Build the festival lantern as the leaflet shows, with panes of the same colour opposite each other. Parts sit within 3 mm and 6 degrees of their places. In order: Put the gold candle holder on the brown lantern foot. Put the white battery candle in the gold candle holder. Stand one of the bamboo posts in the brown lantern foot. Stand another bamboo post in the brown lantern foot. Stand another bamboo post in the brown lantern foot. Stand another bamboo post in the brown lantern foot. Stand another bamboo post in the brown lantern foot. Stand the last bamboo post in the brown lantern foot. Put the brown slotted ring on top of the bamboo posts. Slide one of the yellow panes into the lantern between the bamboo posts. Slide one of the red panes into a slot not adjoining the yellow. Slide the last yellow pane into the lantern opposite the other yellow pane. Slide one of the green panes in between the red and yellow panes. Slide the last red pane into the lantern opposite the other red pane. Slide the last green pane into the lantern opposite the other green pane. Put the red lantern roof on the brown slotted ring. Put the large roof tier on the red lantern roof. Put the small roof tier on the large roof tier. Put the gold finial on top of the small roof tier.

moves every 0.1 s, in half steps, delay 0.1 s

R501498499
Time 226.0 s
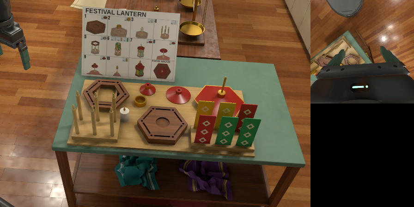C545 R391678472500600500414500552110e384593383

B502497500
R500500497 B507489500
B514479500
B520469500
B526460500
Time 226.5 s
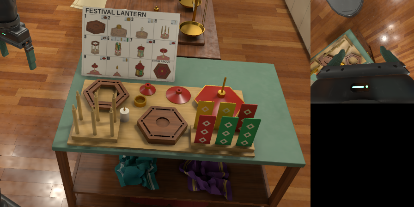C545 R398678472500600500414500552110e389593383

R503500500 B530453500
B533448500
B535445500
B535445500
B534447500
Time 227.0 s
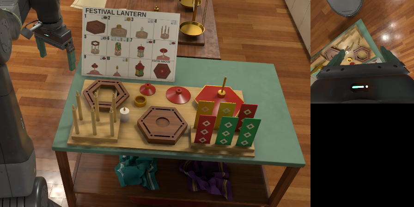C545 R433678473500600500414500552110e426593384

B531451500
B527458500
B522466500
B517475500
B510485500
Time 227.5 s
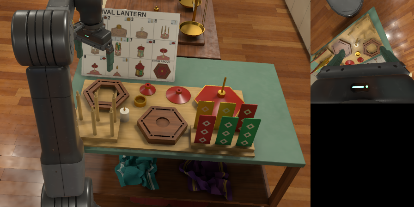C545 R458678474500600500414500552110e451593385

hold
hold
hold
hold
hold
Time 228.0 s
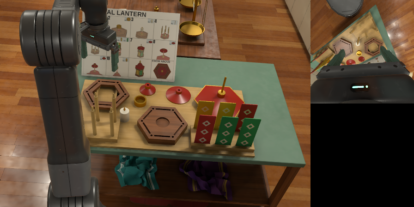C545 R459678474500600500414500552110e452593385

hold
hold
R505508503500502500500
R511520509500506500462
R520534517501514499500
R527544524501522499500
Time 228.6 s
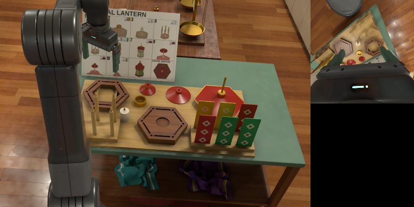C545 R460680475500600500415500553110e452594387

R534556529501528499500
R536562532502534496500
R539568535502538496500
R540572539503538497500
R544576541503540497500
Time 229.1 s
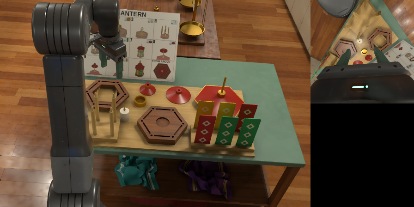C545 R469696483502600500433502574072e454598400

R544578541503540497500
R544578541502538496500
R544576541503538495500
R545576538504538496500
R543576537503540497500
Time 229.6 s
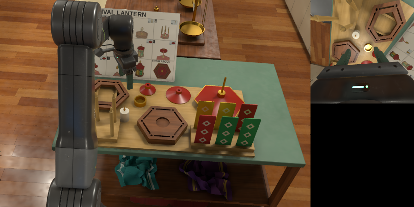C545 R481717495505600500464502593072e458608419

R540572536503540497500
R536570535502538496500
R532564527502532496500
R528562523503524497500
R520554517504514499500
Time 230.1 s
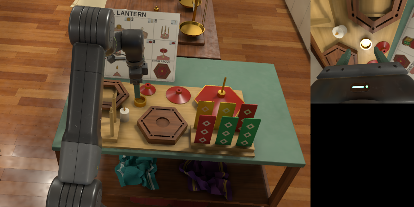C545 R491736504508600499498501600072e463621436

R512544511501506499500
R505528503
R503514500
R500506497
R500502497
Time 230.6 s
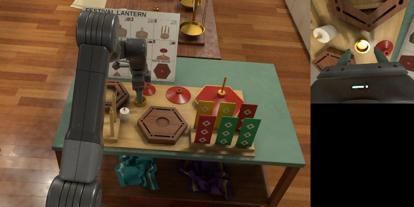C545 R494747507509600499505500600072e465628442

hold
R501498499
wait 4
R500496497
hold
hold
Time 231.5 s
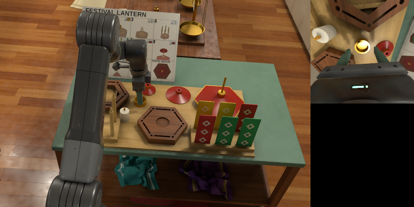C545 R494747507509600499505500600072e465628442

R500498497
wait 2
R500510497
R497522497
R497528497
R499524499500500500460
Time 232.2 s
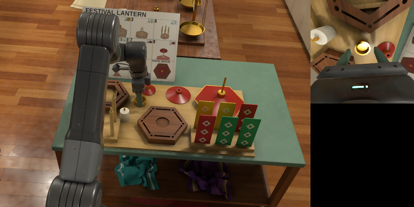C545 R494750507509600499505500600072e465629443

R499516499500500500460
R499508499500500500460
hold
R500500497501500501460
R500500497501500501490
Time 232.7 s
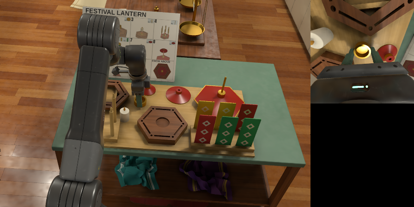C545 R494753507509600499505500600051e465631445

R500500497500500500490
R500500497500500500490
hold
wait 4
R500490497
R502478496
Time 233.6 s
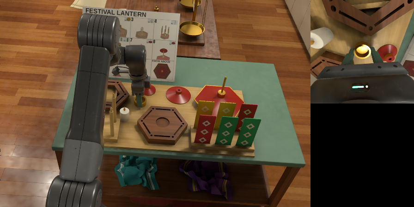C545 R494753507509600499505500600051e465631445

R506458492
R511444482
R520438469
R531442454
R542456439
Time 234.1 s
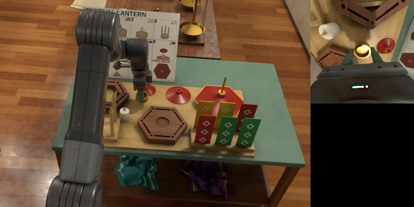C545 R496743504509600500505500600051e465624439

R550474426
R553490418
R554500417
R550510426
R542518439
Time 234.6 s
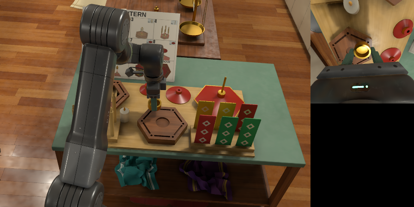C545 R509737485508600500505500600051e472614427

R528522456
R516522473
R506516486
R502510496
hold
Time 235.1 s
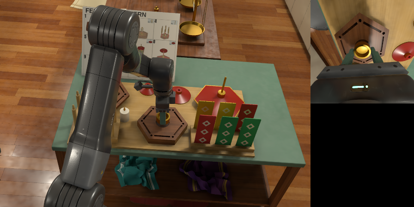C545 R516742475508600500505500600051e476614425

R499502499
hold
hold
hold
R500502497
R501508499
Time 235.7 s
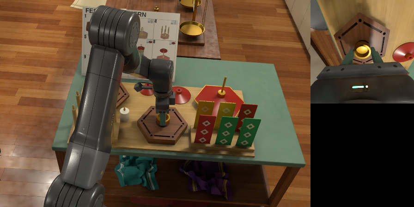C545 R516743475509600500505500600051e477615426

R501516499
R499518499
R499516499
R500512497
hold
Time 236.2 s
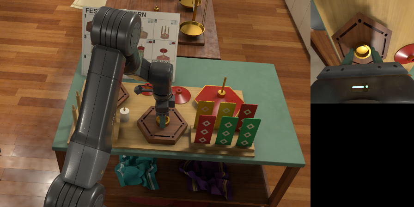C545 R516747475509600500505500600051e477617428

hold
R500500497500500500515
hold
hold
hold
R499500499
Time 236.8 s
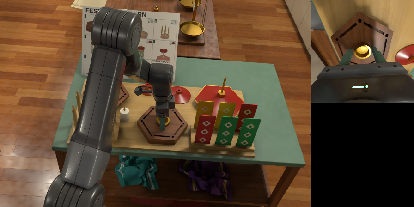C545 R516748475508600500505500600066e478617428

hold
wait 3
R499490499
R499480499
R494472500
R484468503500500503490
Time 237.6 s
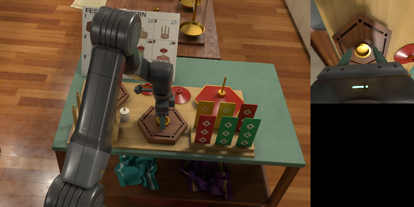C545 R516746475508600500505500600066e477616427

R464468508500500508500
R446470511501500516500
R428470516503500521500
R412472519501500526500
R404474521501500528500
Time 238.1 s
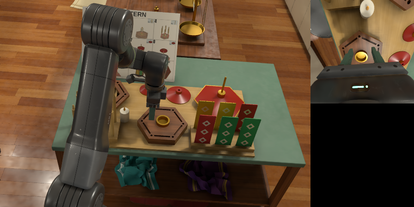C545 R502738478496600501505500600056e473612423

R404478521501500528500
R415486519501500526500
R428496516502500520500
R451506511501500513500
R470514505
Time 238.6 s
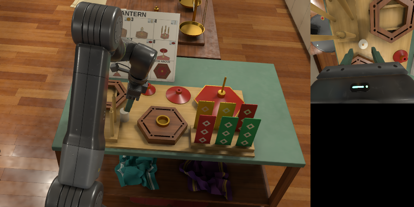C545 R480734483476597501505500600056e467611423

R487514501
R496510498
R500504497
hold
hold
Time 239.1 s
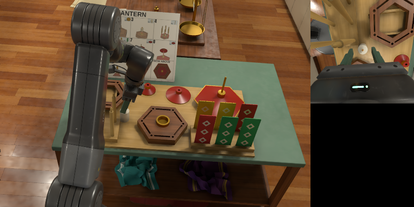C545 R478737484474597501505500600056e466612425

R501512499
R500524497
R499536499
R499538499
R500536497
R500530497500500500460
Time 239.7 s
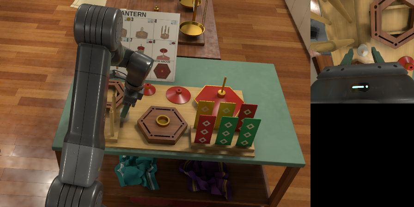C545 R478744484474597501505500600056e467616430

R501518499500500500460
R501508499500500500460
R500502497501500499460
R499500499501500499490
R499500499500500500490
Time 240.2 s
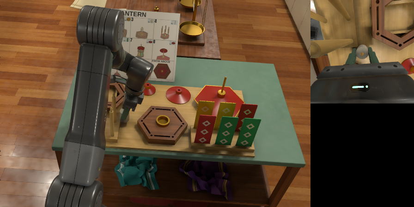C545 R478749484474597501505500600035e468618432

R500500497500500500490
hold
hold
hold
hold
R501490499
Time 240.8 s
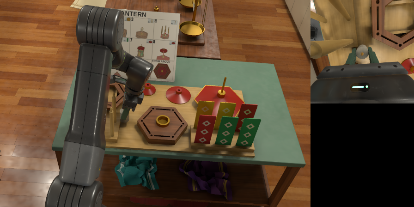C545 R478749484474597501505500600035e468618432

R506476498
R516454494
R533440489
R556438485
R578446479
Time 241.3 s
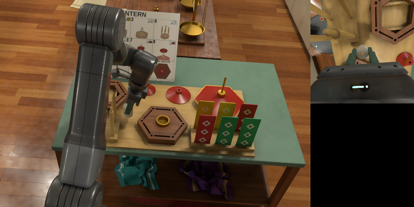C545 R483739483475597501505500600035e469614427

R595460474
R602472473
R595486474
R584498477
R562510482
